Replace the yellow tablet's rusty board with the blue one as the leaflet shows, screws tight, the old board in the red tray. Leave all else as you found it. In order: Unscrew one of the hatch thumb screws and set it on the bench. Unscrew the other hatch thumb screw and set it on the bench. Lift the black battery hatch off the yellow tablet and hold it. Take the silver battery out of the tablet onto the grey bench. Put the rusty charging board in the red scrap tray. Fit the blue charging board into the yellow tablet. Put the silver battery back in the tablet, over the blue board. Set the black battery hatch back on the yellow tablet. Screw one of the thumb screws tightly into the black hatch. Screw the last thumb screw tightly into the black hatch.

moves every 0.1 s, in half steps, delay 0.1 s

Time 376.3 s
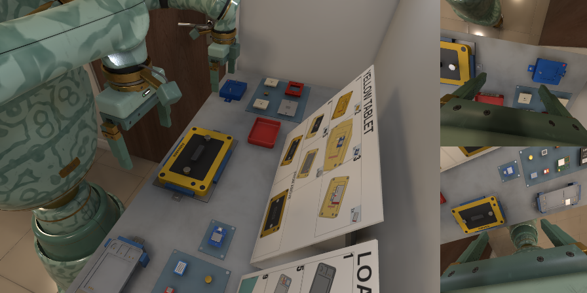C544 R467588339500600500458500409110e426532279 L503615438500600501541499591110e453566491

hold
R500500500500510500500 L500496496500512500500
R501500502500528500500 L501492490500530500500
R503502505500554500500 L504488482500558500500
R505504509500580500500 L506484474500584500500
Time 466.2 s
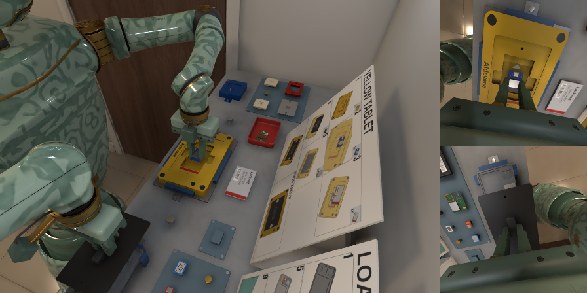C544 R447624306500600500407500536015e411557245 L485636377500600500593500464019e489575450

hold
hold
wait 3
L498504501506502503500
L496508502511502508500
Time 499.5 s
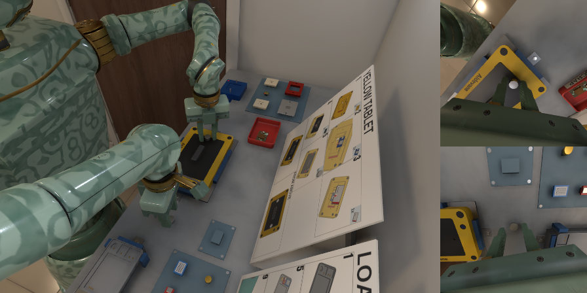C544 R472636330500600500483500401034e439557270 L492635393500600500595500530026e482572465

L499498498503376501500
L498498501503376501500
L498498501501374502500
L497498499501374502500
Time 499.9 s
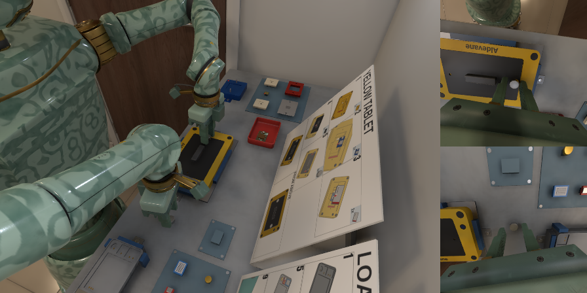C544 R472636330500600500483500401034e439557270 L492635393500600501536499593026e482566464

L499498498501374502500
L500500500503382501500
L500500500501424502500
L498498501500478500483
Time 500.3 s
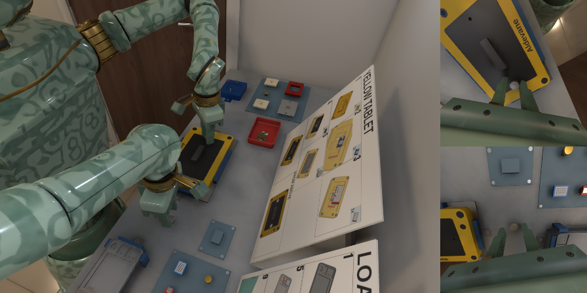C544 R472636330500600500483500401034e439557270 L492635393500600500451500587026e481561463

L498498501499544498500
L502498499499594498500
L499498498497620499500
L500498500497626499500
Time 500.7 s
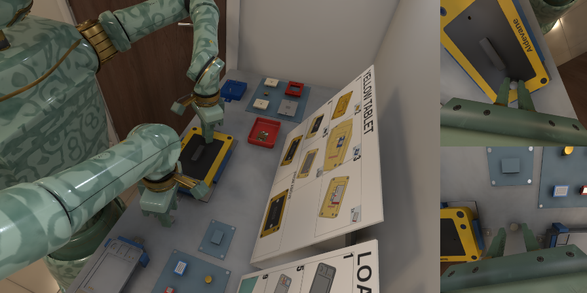C544 R472636330500600500483500401034e439557270 L492635394500600501468499595017e482562463

L502498499496626497500
L502498499496624497500
L502498499495624498500
L502498499497624499500
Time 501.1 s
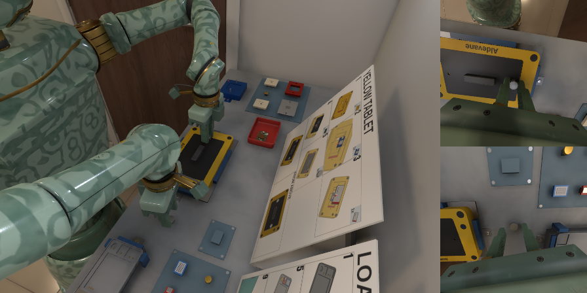C544 R472636330500600500483500401034e439557270 L491635394500600501553499585017e482568464

L502498499497624499500
L502498499497624499500
L502498499497626499500
L502498499496624497500
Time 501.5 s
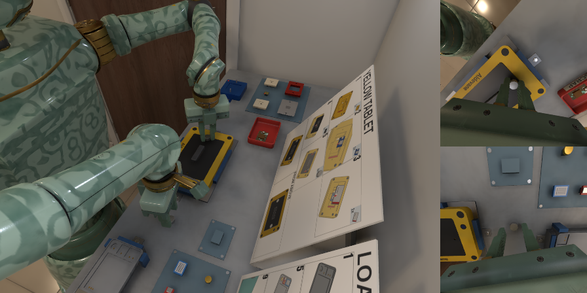C544 R472636330500600500483500401034e439557270 L492635394500600501599500512017e482573465

L502498499495624498500
L500498500497624499500
L500498500497624499500
L500498500496624497500
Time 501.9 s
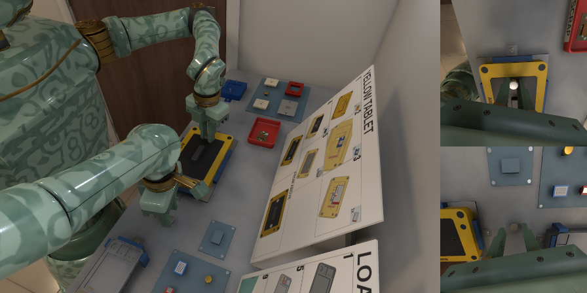C544 R472636330500600500483500401034e439557270 L492635393499600500572501431017e482579466

L500498500496624497500
L500498500496624497500
L500498500497624499500
L500498500497624499500
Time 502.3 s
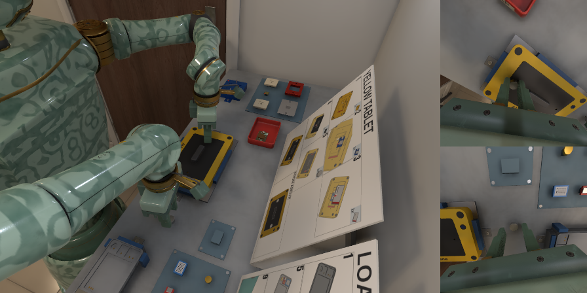C544 R472636330500600500483500401034e439557270 L492635393500600500492500400017e482584465

L500496500496624497500
L500496500496622497500
L501496502497624499500
L501498502497624499500
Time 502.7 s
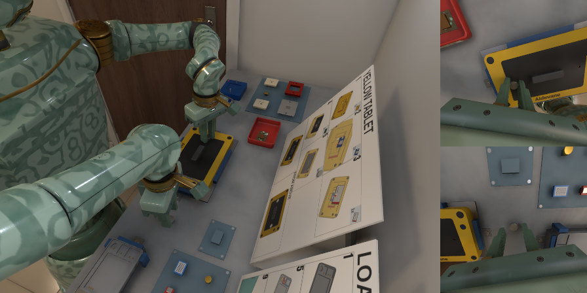C544 R472636330500600500483500401034e439557270 L492635393500600500418500443017e482590465

L501498502497622499500
L501496502497616499500
L501496502500574500500
L501496502500530500500
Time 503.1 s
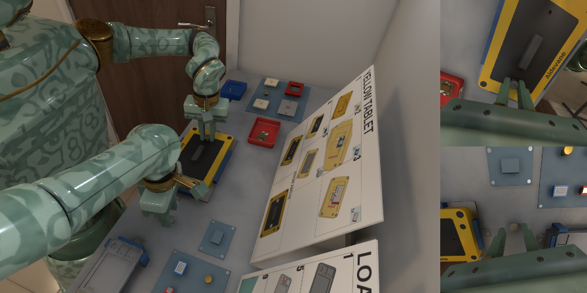C544 R472636330500600500483500401034e439557270 L491635393500600500403500526017e481595464

hold
hold
L498500501500500500500
hold
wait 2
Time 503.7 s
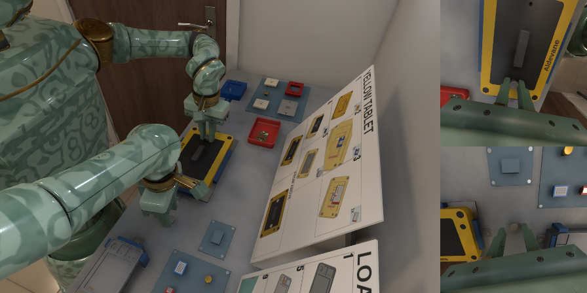C544 R472636330500600500483500401034e439557270 L491635393500600500408500539017e481596464

L501498502502448499510
L501496502502400499509
L501496502503378501500
L500498500501376502500
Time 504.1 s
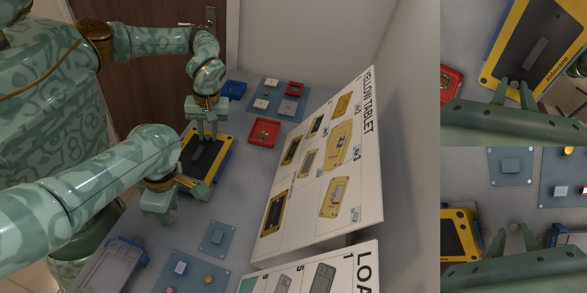C544 R472636330500600500483500401034e439557270 L492635393500600500400500495026e482593464

L500500500501376502500
L497500499500376500500
L497498499503376501500
L497498499503376501500
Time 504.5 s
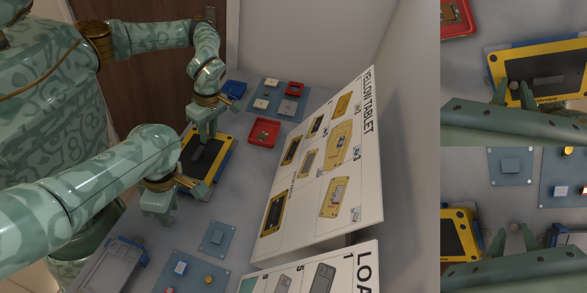C544 R472636330500600500483500401034e439557270 L492635393500600500441500419026e482587466

L500498500503378501500
L498498501503376501500
L498498501501376502500
L497498499501376502500
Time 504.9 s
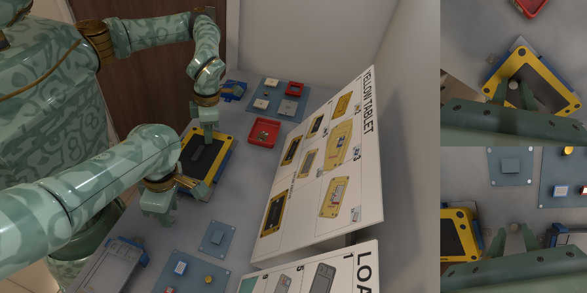C544 R472636330500600500483500401034e439557270 L492635393500600500525500403026e482581466

L500500500503378501500
L500500500503378501500
L499498498503376501500
L497498499503376501500
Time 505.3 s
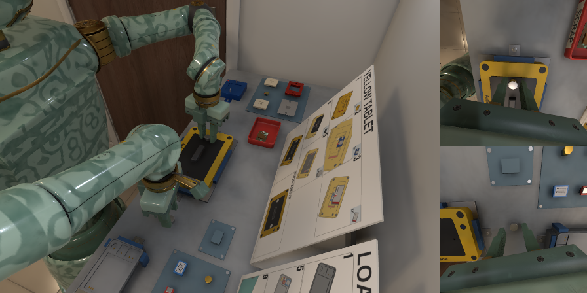C544 R472636330500600500483500401034e439557270 L492635393500600500591500458026e482576466

L497498499503376501500
L498498501501376502500
L500498500501376502500
L500500500503376501500
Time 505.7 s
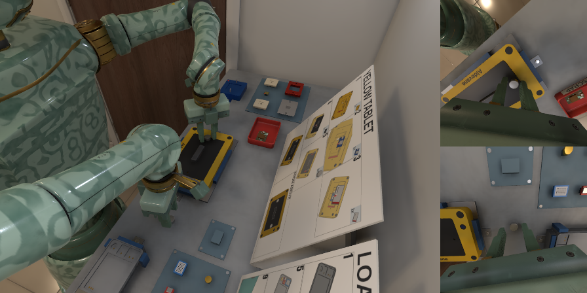C544 R472636330500600500483500401034e439557270 L492635393500600500590500544026e482571465

L499500498503378501500
L497498499503378501500
L498498501501378502500
L498498501501376502500
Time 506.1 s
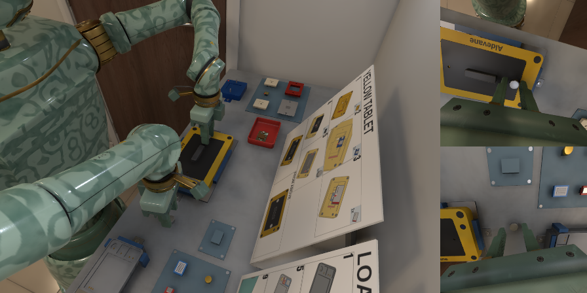C544 R472636330500600500483500401034e439557270 L492635393500600501524500597026e482566464

L500498500503376501500
L499498498503384501500
L497500499500426500500
L498500501500478500483
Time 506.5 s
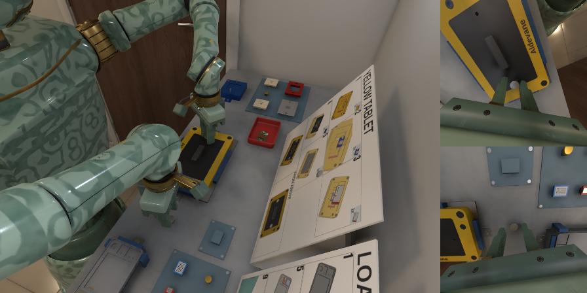C544 R472636330500600500483500401034e439557270 L492635393500600500444500583026e481560462

L499500503500544500500
L500498500497596499500
L502498499497622499500
L502498499496626497500
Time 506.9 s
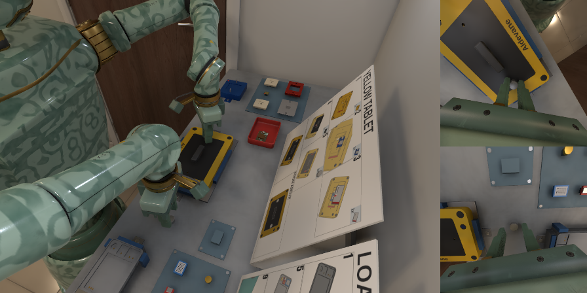C544 R472636330500600500483500401034e439557270 L491635394499600500479500598017e481562463

L502498499496628497500
L502498499496628497500
L502498499496626497500
L502498499496626497500
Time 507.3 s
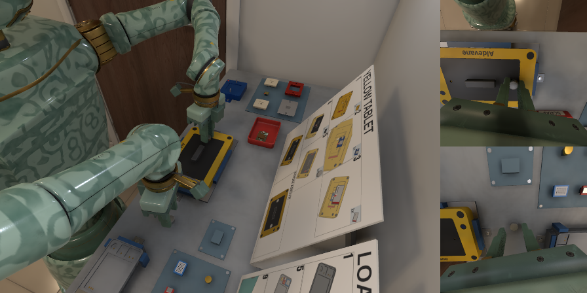C544 R472636330500600500483500401034e439557270 L491635394500600501564499577017e482567464

L502498499497628499500
L501498497497628499500
L501498497497626499500
L501498497496626500500
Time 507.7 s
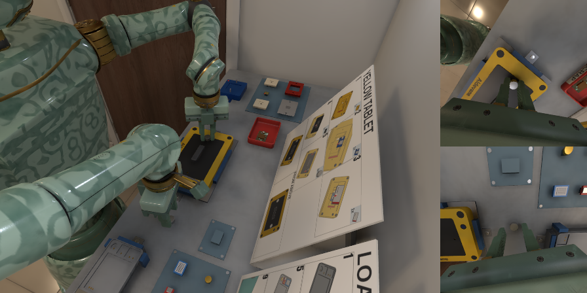C544 R472636330500600500483500401034e439557270 L492635394500600501600500498017e482573465

L502498499496628500500
L500498500496626497500
L500498500496626497500
L500498500496626497500
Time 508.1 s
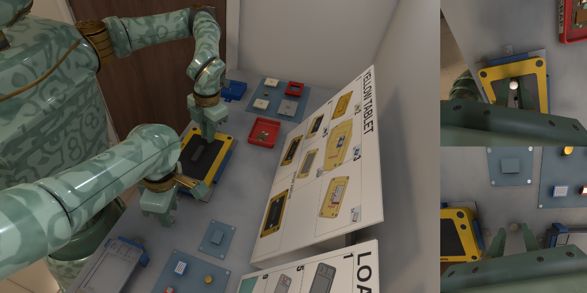C544 R472636330500600500483500401034e439557270 L492635393500600500561500421017e482579466

L500498500497626499500
L500498500497626499500
L500498500496626497500
L500496500496626497500
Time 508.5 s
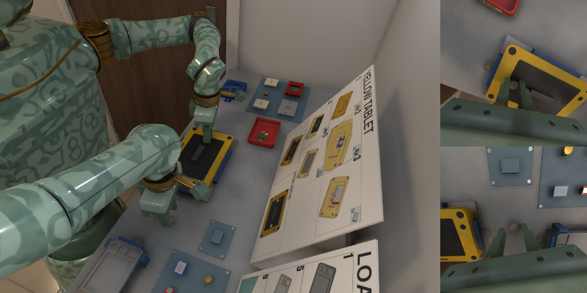C544 R472636330500600500483500401034e439557270 L492635393500600501476501403017e482584465

L500496500497626499500
L501496502497626499500
L501498502497626499500
L501498502497616499500
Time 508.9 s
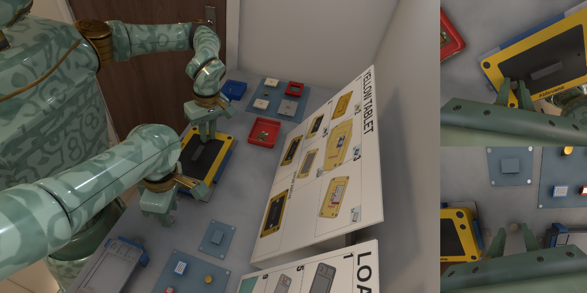C544 R472636330500600500483500401034e439557270 L492635393500600500409500459017e482590465

L501498502497576499500
L501496502500530500500
hold
hold
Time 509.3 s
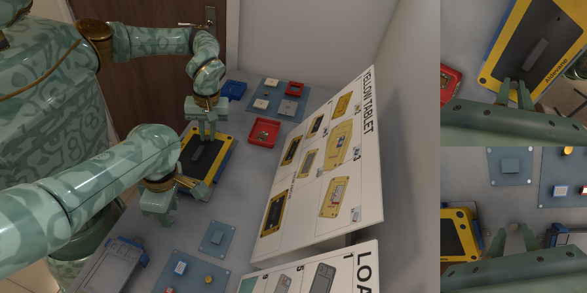C544 R472636330500600500483500401034e439557270 L491635393500600500400500503017e482594464

L498500501500500500500
hold
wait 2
L501498502500448500510
L501498502503398501509
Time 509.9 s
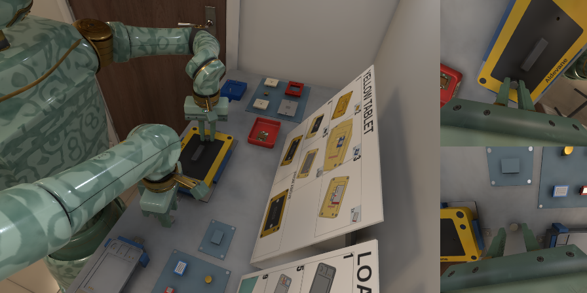C544 R472636330500600500483500401034e439557270 L491635393500600500400500501019e482594464

L501498502503374501500
L498498501503376501500
L498498501501376502500
L498498501501374502500
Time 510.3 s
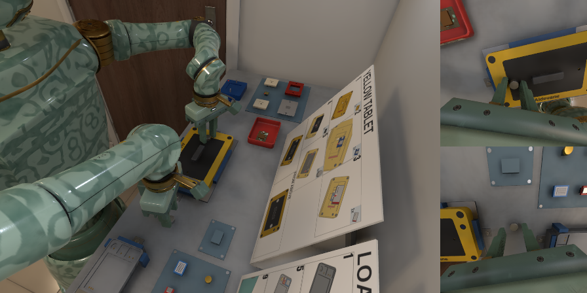C544 R472636330500600500483500401034e439557270 L492635393500600500435500424026e482588465

L500498500503374501500
L499498498503376501500
L499498498503376501500
L497498499503374501500
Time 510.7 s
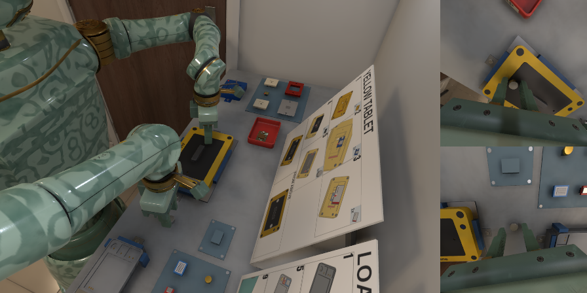C544 R472636330500600500483500401034e439557270 L492635393500600500519500402026e482582466

L497498499503374501500
L497498499502374499500
L500498500502374499500
L500500500501374502500
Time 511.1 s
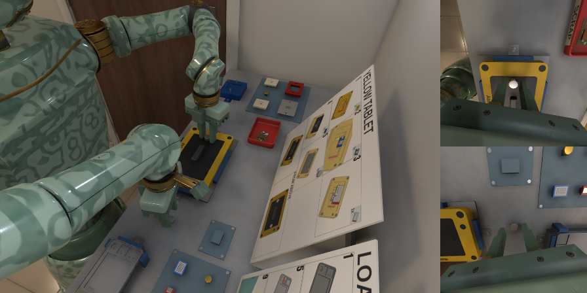C544 R472636330500600500483500401034e439557270 L492635393501600500589500454026e482576465

L500500500501374502500
L498498501501376502500
L497498499503376501500
L497498499503374501500
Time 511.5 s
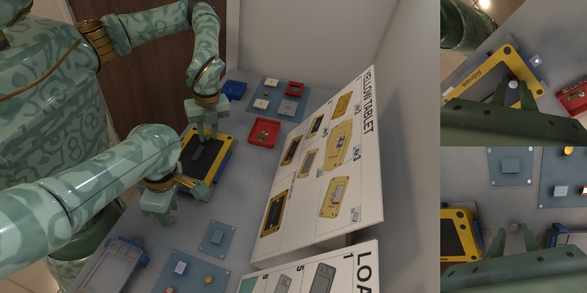C544 R472636330500600500483500401034e439557270 L492635393500600500591500541026e482571465

L500498500501374502500
L500498500501374502500
L498500501501374502500
L497500499503374501500
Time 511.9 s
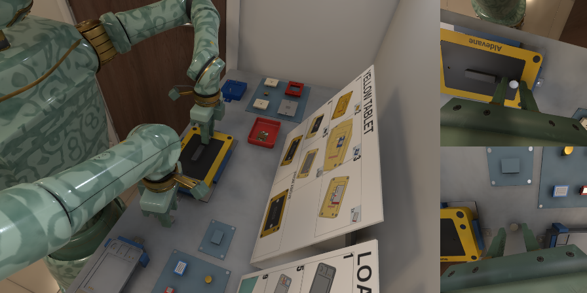C544 R472636330500600500483500401034e439557270 L492635393500600500524500597026e482566464

L497498499503376501500
L500498500501384502500
L500498500501424502500
L500500500500478500483
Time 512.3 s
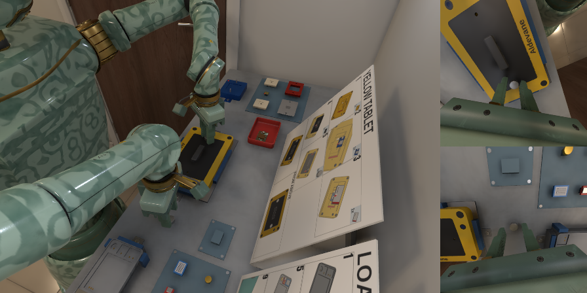C544 R472636330500600500483500401034e439557270 L492635393500600500444500583026e481560463

L498500501500542500500
L500498500497588499500
L500498500497612499500
L500498500496618497500
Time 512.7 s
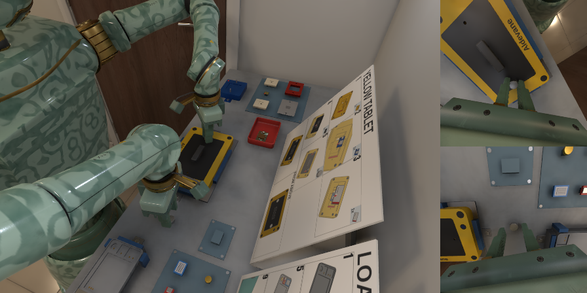C544 R472636330500600500483500401034e439557270 L492635394499600500476500597017e481562463

L500498500496618497500
L502498499496618497500
L502498499497616499500
L502498499497616499500
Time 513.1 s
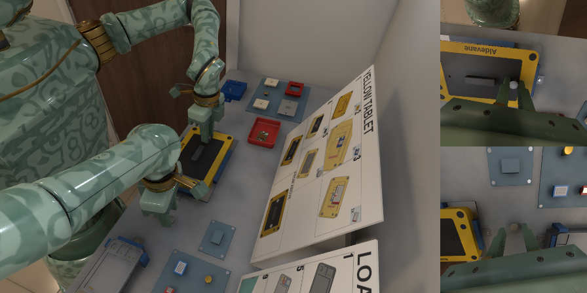C544 R472636330500600500483500401034e439557270 L492635394500600501556500583017e482567464

L502498499496618497500
L502498499495616498500
L500498500496616500500
L500498500497616499500
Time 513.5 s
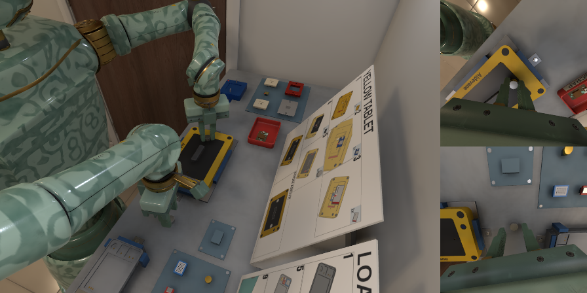C544 R472636330500600500483500401034e439557270 L492635394500600500599500514017e482572465

L500498500497618499500
L500498500497616499500
L500498500497616499500
L500498500496618497500
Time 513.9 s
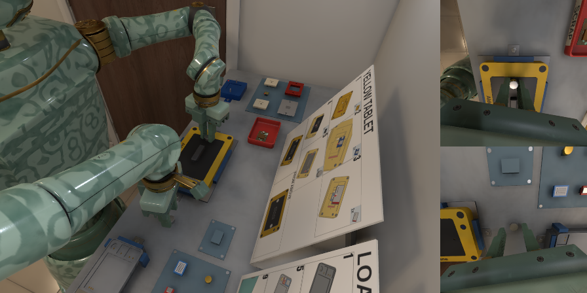C544 R472636330500600500483500401034e439557270 L492635393499600500577501436017e482577466

L500498500496618497500
L500498500496618497500
L500498500499616498500
L500498500499616498500
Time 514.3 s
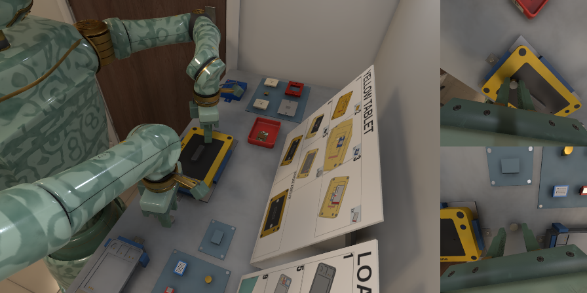C544 R472636330500600500483500401034e439557270 L492635393500600500504500400017e482583466

L500498500497612499500
L498498501497606499500
L499498503497596499500
L499498503499588498500
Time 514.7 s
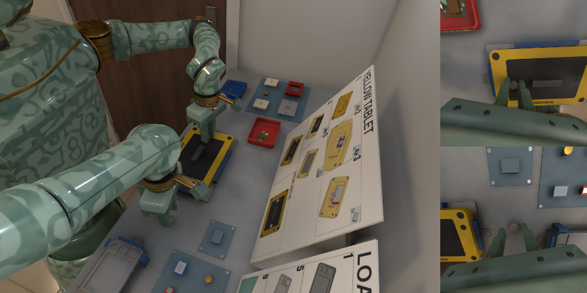C544 R472636330500600500483500401034e439557270 L492635393500600500433500425017e482587465

L499498503499582498500
L499500503500576500500
L501500502500568500500
L501500502500564500500
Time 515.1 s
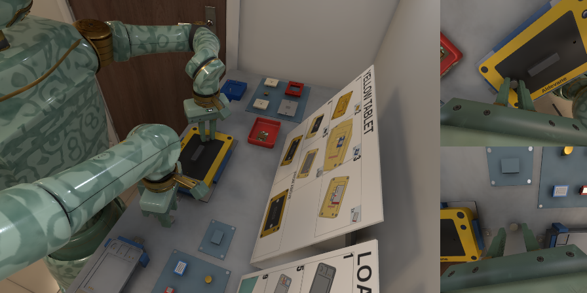C544 R472636330500600500483500401034e439557270 L491635393500600500404500472017e482591465

L501500502499560498500
L501500502499554498500
L501500502500546500500
L501500502500540500500
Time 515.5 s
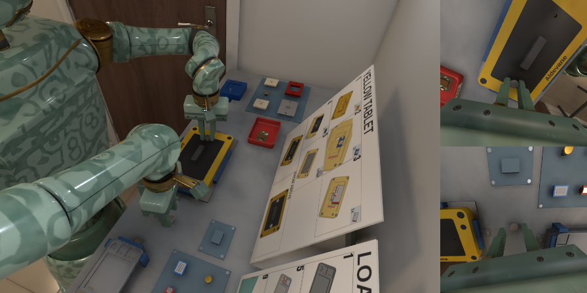C544 R472636330500600500483500401034e439557270 L491635393500600500401500513017e481594464

L501500502500536500500
L500500500500534500500
L502500499500522500500
hold
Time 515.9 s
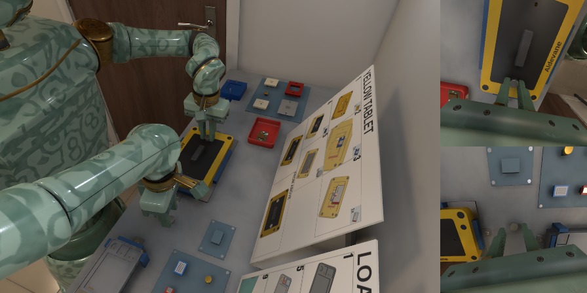C544 R472636330500600500483500401034e439557270 L491635393500600500407500536017e481596464

hold
L500500500
hold
hold
hold
L500500500500500500500
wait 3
R500500500 L500500500500500500517
